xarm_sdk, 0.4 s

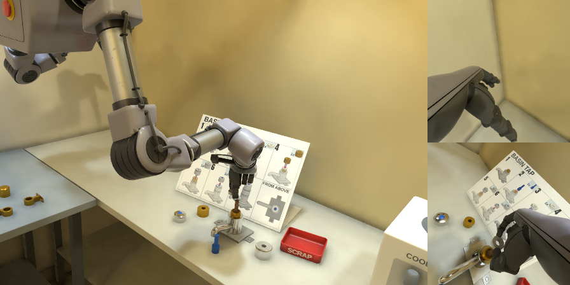R 383 -344 131, 0 0 -100, 79 61 0, 13, tips 15 25 108, 22 62 110, 5 44 65, -12 41 57, -27 39 53. L 536 446 427, 46 -18 -87, -52 -85 -10, 96, tips 15 12 123, 26 -105 124, 5 -106 125, -16 -106 122, -40 -102 103. Base. Camera -436 -921 671, 72 59 -36, 66 -75 8
right.set_servo_cartesian([383.4, -343.8, 131.1, -179.9, 0.0, 127.7])
right.set_gripper_position(115)
right.move_thumb(15.1, 25.2, 108.4)
right.move_index(22.3, 62.4, 110.0)
right.move_middle(5.0, 43.8, 65.1)
right.move_ring(-11.6, 41.1, 57.2)
right.move_little(-27.4, 38.8, 53.1)
left.set_servo_cartesian([536.3, 446.1, 426.5, -173.6, -28.9, -34.5])
left.set_gripper_position(850)
left.move_thumb(15.0, 12.0, 123.1)
left.move_index(25.9, -105.4, 124.4)
left.move_middle(5.0, -106.2, 125.3)
left.move_ring(-16.1, -106.3, 121.7)
left.move_little(-39.7, -102.0, 103.2)
base.move(0.0, 0.0, 0.0)

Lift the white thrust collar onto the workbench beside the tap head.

right.set_servo_cartesian([338.8, -297.1, 74.0, -179.9, -0.2, 127.7])
right.set_gripper_position(0)
right.move_thumb(16.4, 28.3, 106.7)
right.move_index(22.2, 55.1, 106.7)
right.move_middle(5.0, 44.8, 63.1)
right.move_ring(-11.6, 42.1, 56.2)
right.move_little(-27.4, 39.8, 51.1)
left.set_servo_cartesian([535.9, 446.6, 426.6, -173.5, -28.8, -34.5])
base.move(-0.2, -0.1, 0.0)
